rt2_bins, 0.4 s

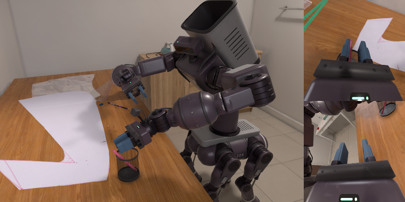R 641 213 192, -18 94 -30, 88 1 -47, 40. L 786 500 136, 93 17 -31, 18 -98 1, 24. Camera 876 1240 605, -25 -89 -38, -96 29 -3

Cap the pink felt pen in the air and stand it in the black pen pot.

0 128 128 128 128 128 128 145 116 126 134 128 128 128 147
